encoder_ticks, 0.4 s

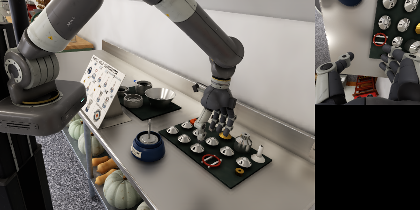R joints 19 40 35 95 -44 63 -37, 641 64 196, 0 1 -100, 70 71 1, 78, tips 0 -52 176, 30 50 178, 0 50 178, -30 50 178. Torso joints 915. Base. Camera 489 -637 620, -6 90 -44, 99 9 6
2266,2505,2445,3124,1551,2760,1626,78,0,-52,176,30,50,178,0,50,178,-30,50,178,915,0,0,2048

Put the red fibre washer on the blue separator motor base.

2222,2537,2430,3084,1548,2759,1678,81,0,-53,176,30,51,178,0,51,178,-30,51,178,915,0,0,2048
